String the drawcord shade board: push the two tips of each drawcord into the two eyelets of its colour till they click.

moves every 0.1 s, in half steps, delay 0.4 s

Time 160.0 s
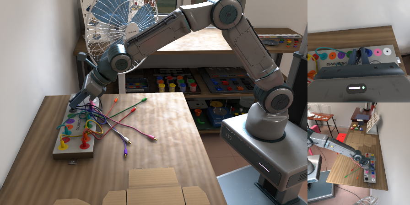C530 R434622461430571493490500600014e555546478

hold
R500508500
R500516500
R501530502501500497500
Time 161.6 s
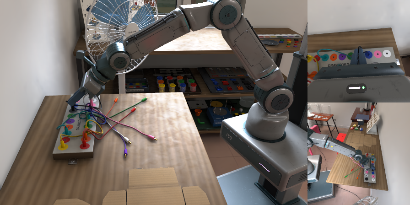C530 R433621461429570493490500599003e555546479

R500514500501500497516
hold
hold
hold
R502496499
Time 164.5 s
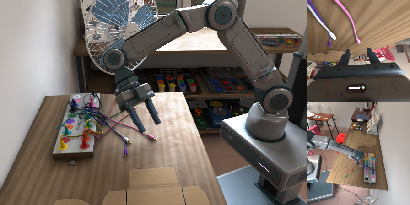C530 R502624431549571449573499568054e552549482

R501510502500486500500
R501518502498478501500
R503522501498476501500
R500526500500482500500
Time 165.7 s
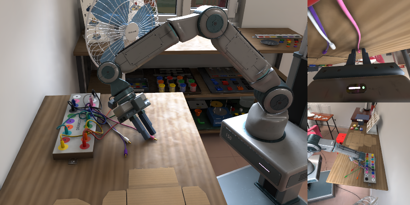C530 R502632431556571457560500580019e546555480

hold
hold
hold
hold
R500500500
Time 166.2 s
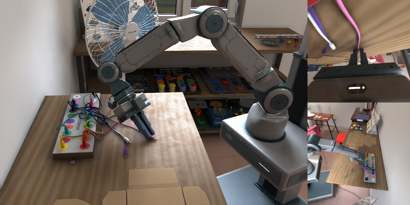C530 R502632432557570457560500580009e545555480

R500492500501500502500
R495480503500498504500
R485470509502496511500
R462464523506492522500
R443458537510486536500
R421456551514480550500
R405456563517478562500
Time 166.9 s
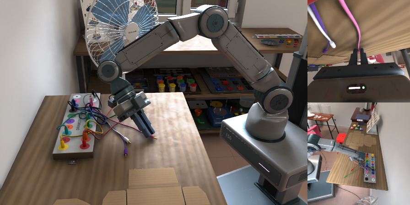C530 R502631432556571458560500580009e546554480

R395456569518476568500
R389458572520474572500
R386466574523472575500
R384472575521472576500
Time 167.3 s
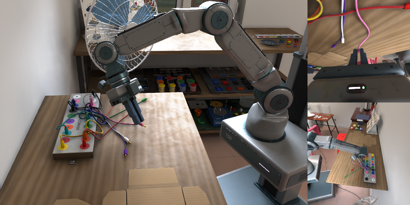C530 R491623439541585467551508586009e549551480

R385482577520472575500e529476524
R389492575520474572500e522482529
R397504570518476568500
R408510561517478562500
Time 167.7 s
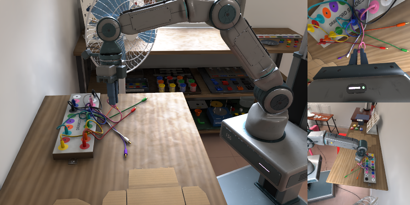C530 R468614453498599484528515595009e555546480

R425520550512482551500
R446528538510486539500
R471530522506492522500
R488528507
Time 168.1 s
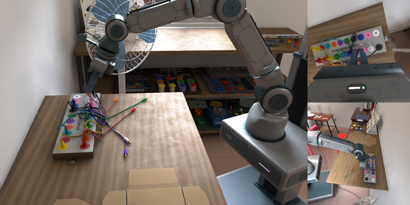C530 R446612469452588493503509600009e559543485

R497524502499500503500
R498518501
R501510502500500500500
R502504499
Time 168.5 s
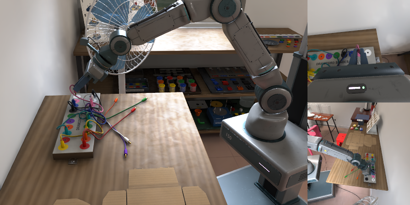C530 R434617477431572493491500600009e557544489

hold
hold
hold
R500504500
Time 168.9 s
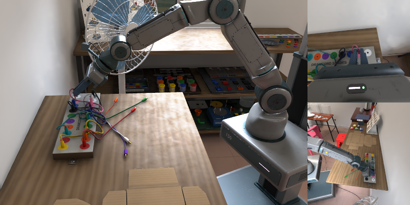C530 R434620477430571493491500600009e556545489

R499506498
R499508498
R500508500
R503510501
R500510500
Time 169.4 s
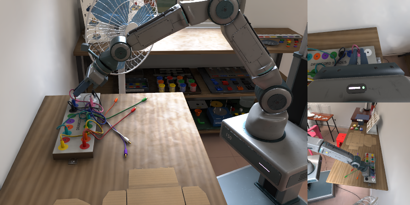C530 R434621477430571493491500600009e556545489

R500512500
R500514500
R500514500501500497500
hold
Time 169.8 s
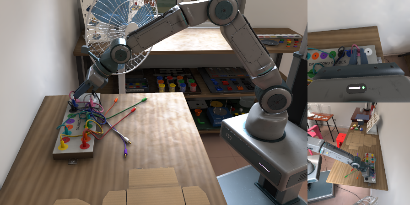C530 R434623477430571493491500600009e555546489

hold
R500514500
R500520500
R500526500500500496500
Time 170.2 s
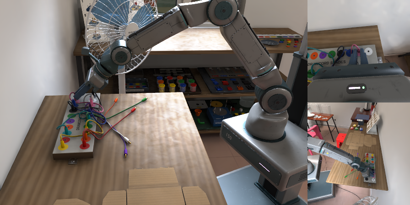C530 R434624477430571494491500600009e555546489

R500530500500500493500
hold
R502524499
hold
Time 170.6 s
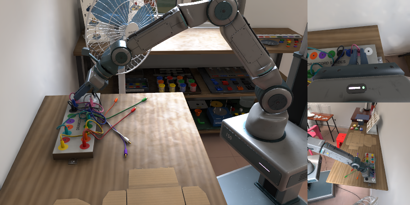C530 R434625477429571493491500600009e555546489

R502522499
R502514499500500496500
R500506500501500497500
R500502500502498499500
R500498500500498500500
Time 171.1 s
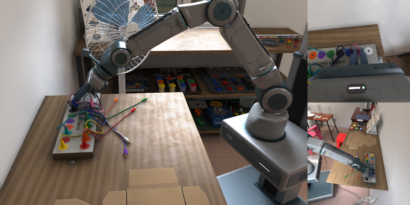C530 R434626477430571494491500600009e554547489

hold
hold
hold
hold
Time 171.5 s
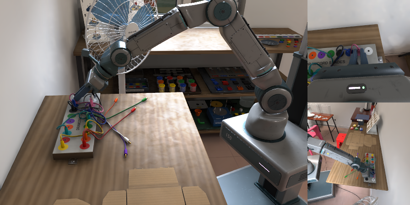C530 R434626477430571493490500600009e554547489

R499496498500500500510
hold
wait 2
R504498502
R508490502
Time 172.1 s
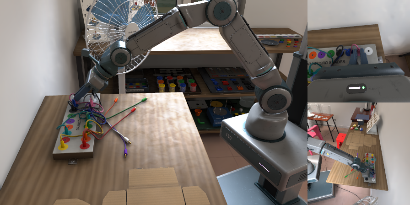C530 R434626477430571493490500600010e554547489

R514480501
R522470501
R533462501506496491500
R549460500517486478500
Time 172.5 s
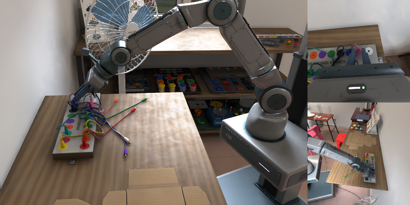C530 R434625477430571493490500600019e555546489

R567464494530474461500
R582470492542464442500
R591480489552458428500
R595492487557452421500
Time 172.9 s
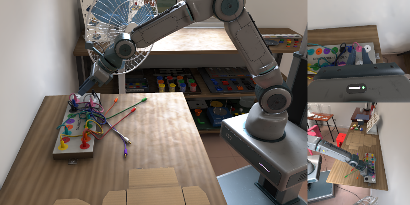C530 R439618477433574494488498599019e559543490

R597502486559450417500
R597510486561450416500
R594520485559452420535
R588528486555456424500
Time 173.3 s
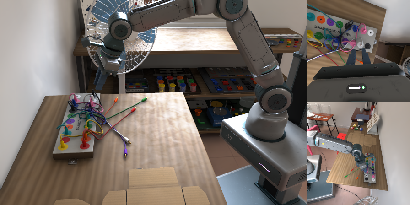C530 R457613475469595507457480588019e561541487

R573532488546464437500
R551534492535472453500
R530532496521484473500
R513532499509494488500
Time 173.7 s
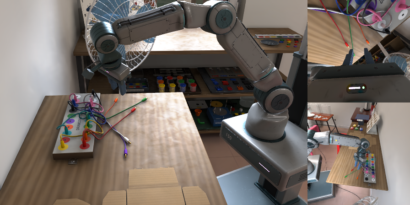C530 R476615472515589543420486558048e551550477

R504526500
R500520500
R500512500
hold
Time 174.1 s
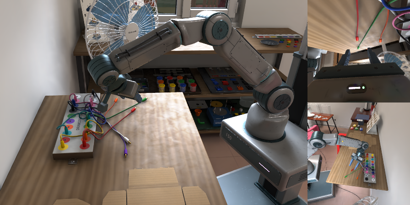C530 R485621471529571564409500542054e546556468

hold
hold
R500504500500500500465
R500510500
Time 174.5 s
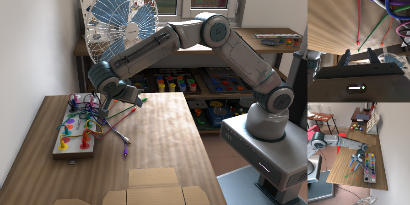C530 R485625471530571564409501542054e545557468

R500518500500502500500
R500524500500504500500
R500526500
R500526500
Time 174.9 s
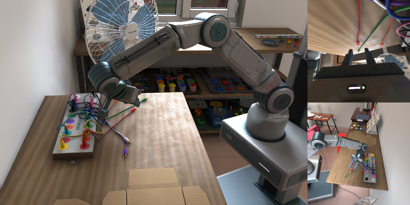C530 R486626471530571564409501542022e545557468

R500520500
R500514500
R500508500
hold
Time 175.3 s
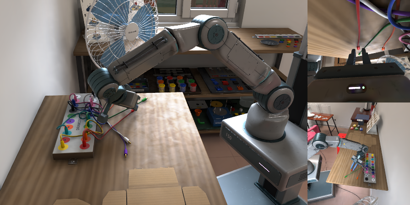C530 R485630471531571564410501544019e543559467

R500504500500500500481
hold
hold
hold
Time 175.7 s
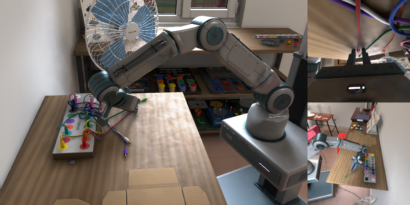C530 R485632471531571564410500544019e542560467

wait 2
R500498500
R499490498498500501500
R494474494496504505500
R486462485491508512500
R466454464481516526500
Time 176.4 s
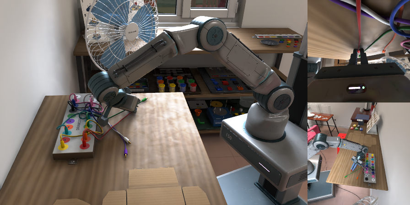C530 R486632471531570564410500544009e542560467

R448450442469524542500e510486513
R431448425460534557500
R419450413452540567500
R412456402449544573500
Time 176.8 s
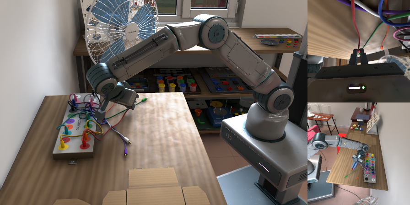C530 R483627469529575559412497547009e544559467

R410462398445546576500
R411474397446544577500
R412486399446544577500
R418500405449540571500
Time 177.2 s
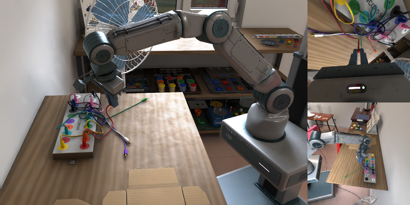C530 R468617453504595530432481571009e546555469

R426510417454536563500
R444520436465528550500
R464526452476518533500
R483528475488510519500
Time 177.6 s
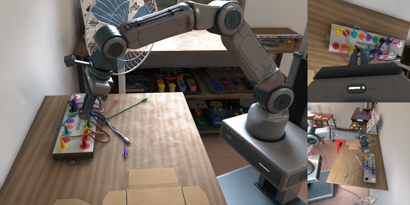C530 R450612432457590501470484594009e554549469

R493528493
R500522500
R501516502
R502510499
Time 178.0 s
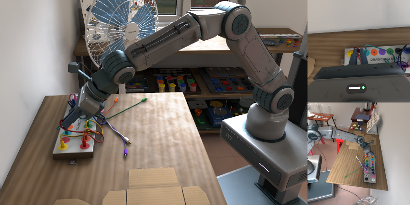C530 R439616420431572493490500599009e557548460

hold
R500502500
hold
hold
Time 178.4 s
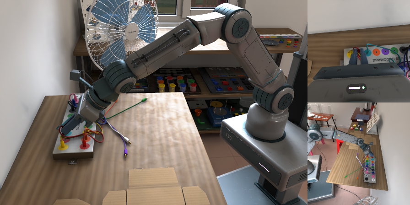C530 R439620420430571494491500600009e557550458

hold
R498504501
R498508501502500499500
R498510501
R500508500
R501508502
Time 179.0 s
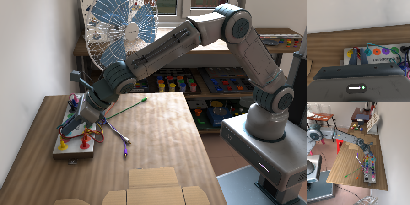C530 R439621420430571494491500600009e556550457

R501510502
R500512500
R500516500
hold
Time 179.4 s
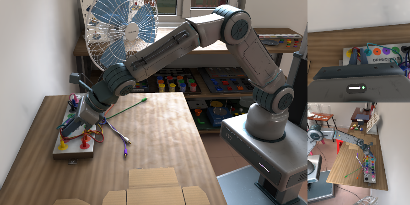C530 R439622420430571494491499600009e556550457

hold
R500508500501500497500
hold
hold
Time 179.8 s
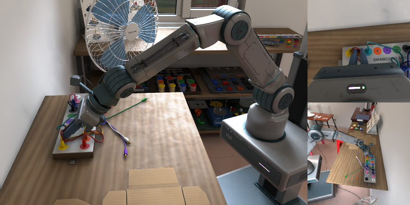C530 R439624420430571494491499600009e556551456

R500512500501500497500
R500518500500500496500
R500524500501500495500
R500530500501500495500
R500524500
R500524500501500495500
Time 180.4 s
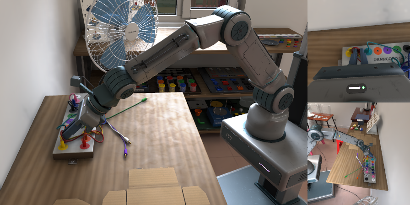C530 R439625420430571494491499600009e556551456

hold
hold
R500514500501500497500
R500506500502500499500
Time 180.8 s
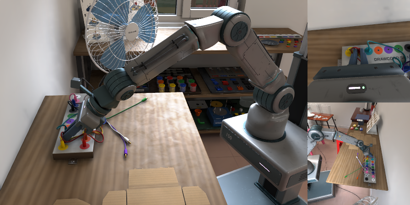C530 R439626420430571494490500600009e555551456

R500500500502500499500
R498496501500500500500
hold
hold
R498496501500500500510
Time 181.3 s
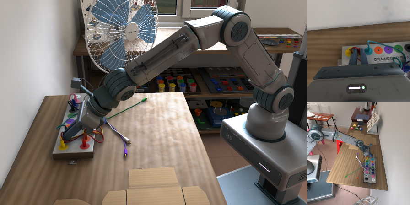C530 R439626420430571494490499600009e556551456

hold
hold
hold
R502500499
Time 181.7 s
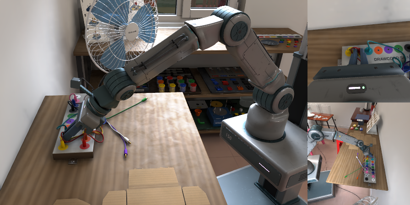C530 R439626420430571494490499600009e555551456

R505494501
R510484501
R518474503
R525466506502500499500
R538460524507496489500
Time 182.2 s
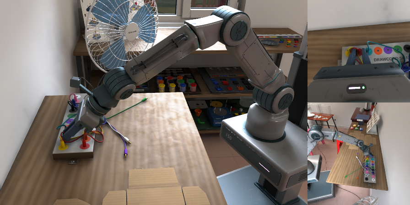C530 R439625420430571494490499600019e555551456

R551462546513490476500
R567466579523482458500
R578474598531476444500
R584484615534470433500e485498563
